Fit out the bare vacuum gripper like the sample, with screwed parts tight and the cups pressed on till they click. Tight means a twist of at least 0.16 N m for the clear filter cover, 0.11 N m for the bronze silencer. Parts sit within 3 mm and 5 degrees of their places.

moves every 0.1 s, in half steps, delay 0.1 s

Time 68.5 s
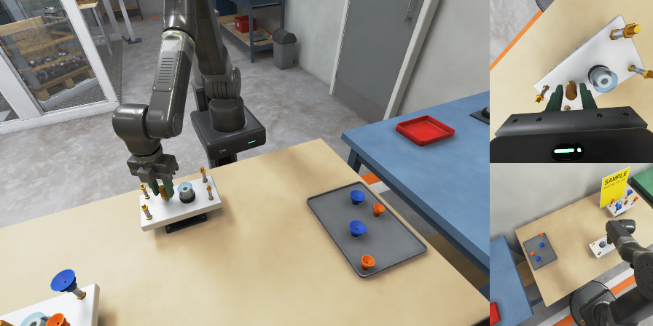C541 R439628363500600500600500499032e466505425

R501500503500398500500
R502498501500398500500
R500498500500398500500
R501498503500398500500
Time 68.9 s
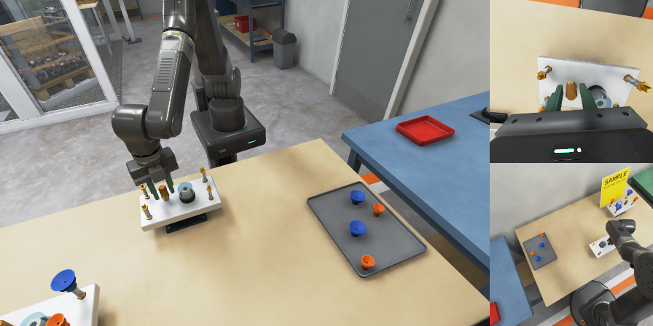C541 R439628363500600500572500570032e466506425

R501498503500398500500
R501498503499396502500
R501498503499396502500
R501498503500398500500
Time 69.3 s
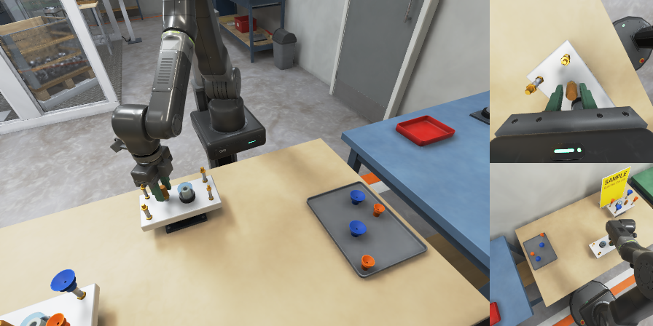C541 R439628363500600500501500600032e466505425

R501498503500398500500
R501500503500398500500
R502498501500398500500
R502498501500402500477
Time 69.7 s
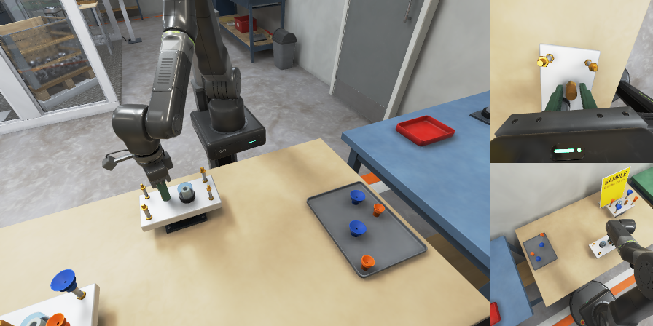C541 R439628363500600500431500572032e466505425

R501498503500422500500
R501498503500448500500
R501498503498474499500
hold
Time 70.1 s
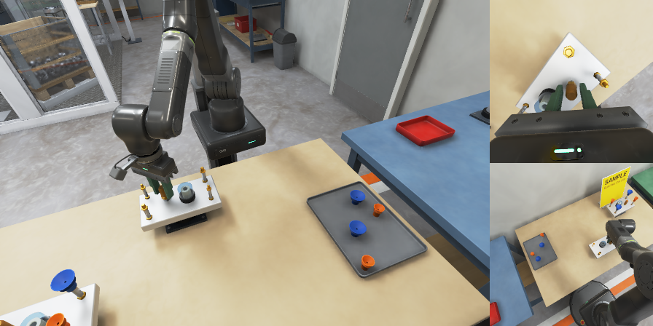C541 R439628363500600500407500537020e466505425

hold
R501500503500500500500
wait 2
R501500503500524500500
R501500503500552500500
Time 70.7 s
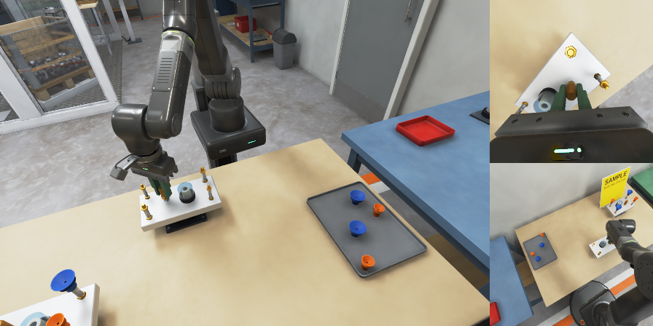C541 R439628363500600500410500543019e466505425

R501500503500576500500
R501500503500592500500
R501500503500600500500
R501500503500602500500
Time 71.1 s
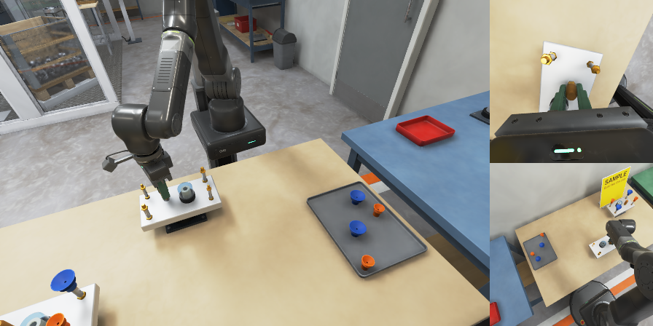C541 R439628363500600500455500589019e466505425

R501500503500602500500
R501500503500604500500
R502500501500604500500
R502500501500602500500
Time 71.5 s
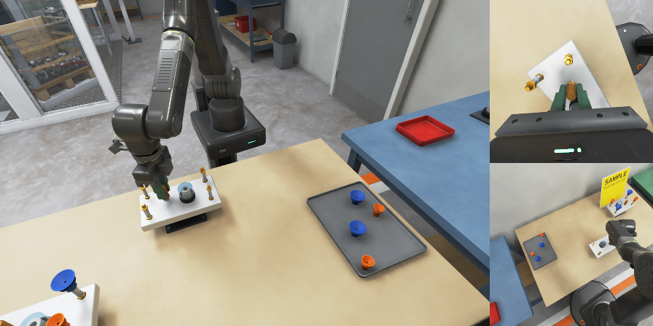C541 R439628363500600500532500595019e466505425

R502500501500602500500
R502500501500602500500
R502500501500602500500
R502500501500604500500
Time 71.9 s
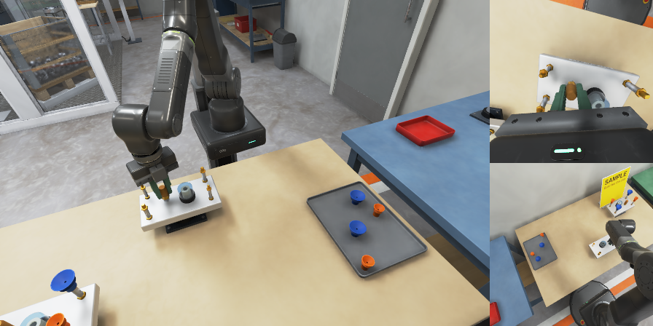C541 R439628363500600500589500545019e466505425

R502500501500604500500
R502500501500602500500
R500500500500602500500
R500500500500602500500
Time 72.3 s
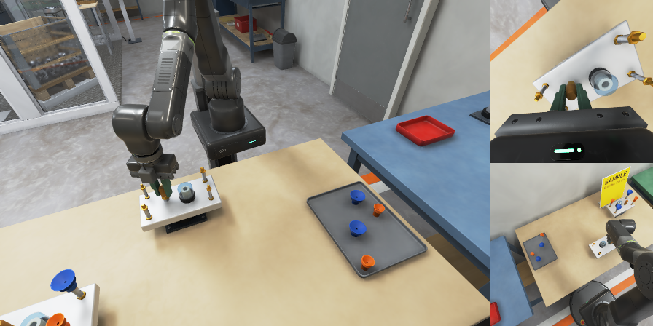C541 R439628363500600500595500469019e466506425

R500500500500604500500
R500500500500604500500
R500500500500602500500
R500500500500602500500
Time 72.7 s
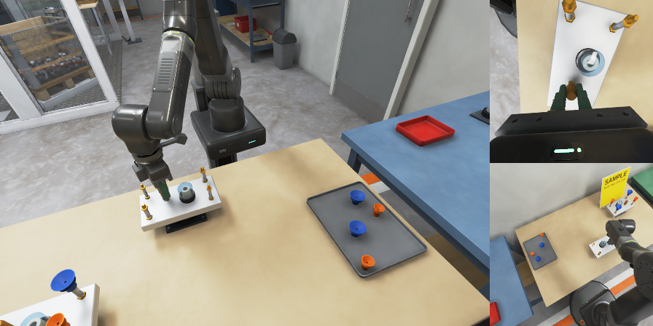C541 R439628363500600500546500411019e466506425

R499500502500602500500
R499500502500602500500
R499500502500604500500
R499500502500604500500
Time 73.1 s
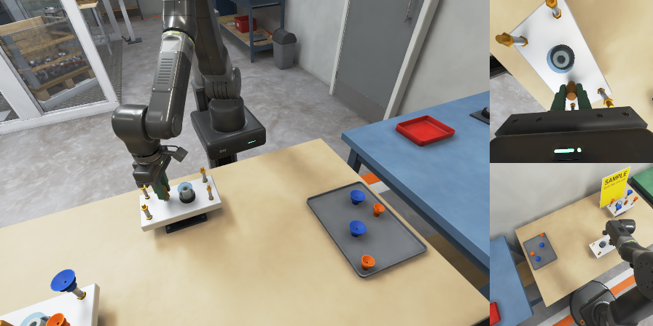C541 R439628363500600500469500405019e466506425

R499500502500602500500
R499500502500602500500
R501500503500604500500
R501500503500600500512
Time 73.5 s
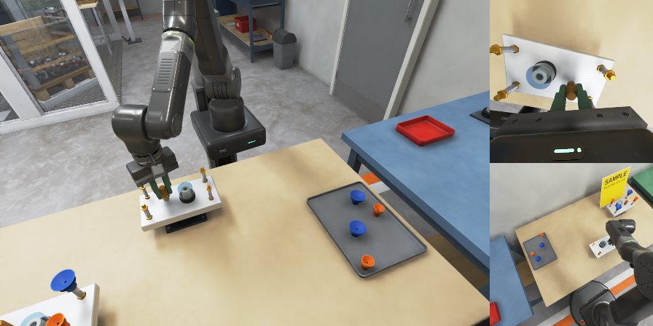C541 R439628363500600500411500454019e466506425

R501500503500576500500
R501500503500552500500
R501500503500526500500
R501500503500508500500
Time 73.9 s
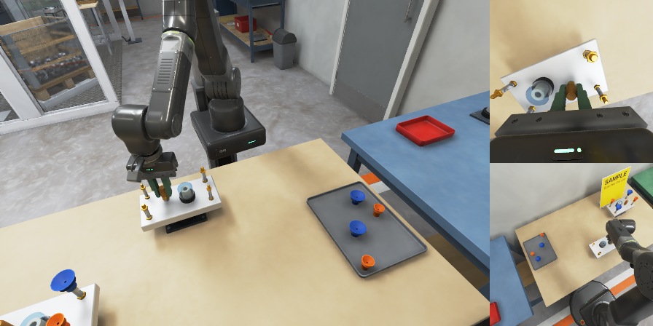C541 R439628363500600500400500495031e466506425

hold
hold
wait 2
R501498503500476500500
R501498503500448500500
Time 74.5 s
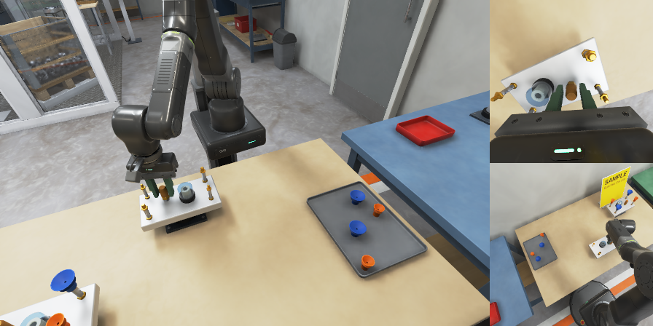C541 R439628363500600500400500493031e466506425

R501498503500424500500
R501498503499408502500
R502498501500400500500
R502498501500398500500
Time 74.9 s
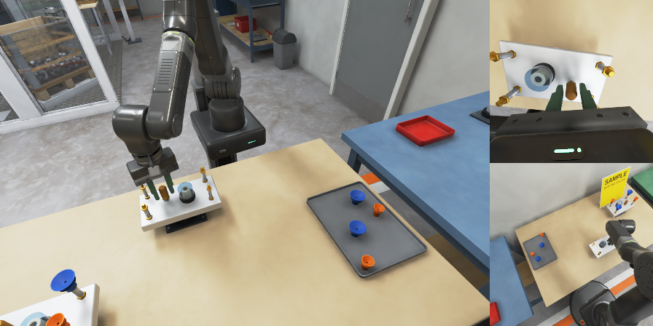C541 R439628363500600500429500430031e466506425

R499500502500398500500
R501498503500396500500
R501498503500396500500
R501498503500398500500
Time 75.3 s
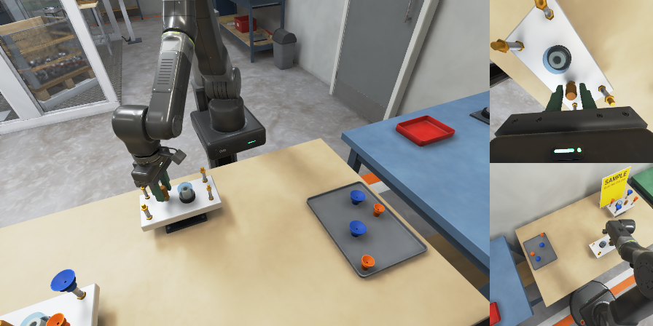C541 R439628363500600500500500400031e466506425

R501498503500398500500
R501498503500398500500
R501500503500398500500
R501500503500398500500
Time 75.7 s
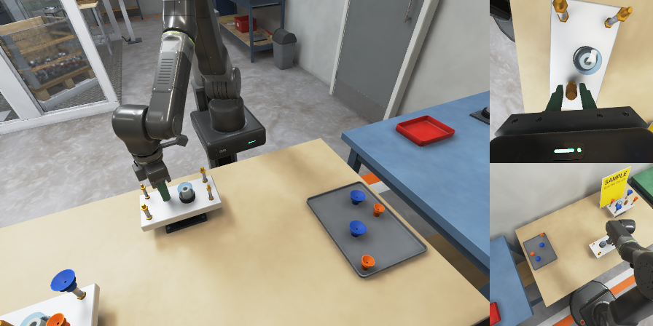C541 R439628363500600500570500428031e466506425

R501498503500396500500
R502498501500396500500
R502498501500398500500
R501498503500398500500
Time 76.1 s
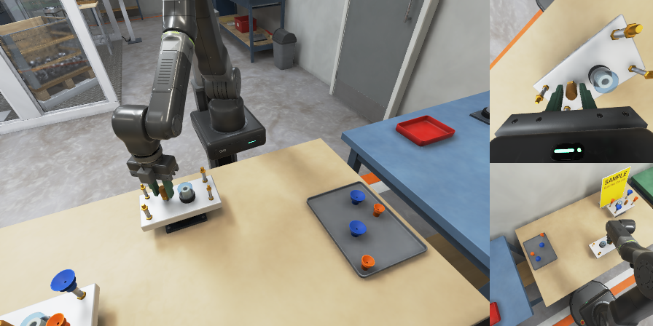C541 R439628363500600500600500499031e466506425

R501498503500398500500
R501498503500398500500
R501498503500398500500
R501498503500398500500
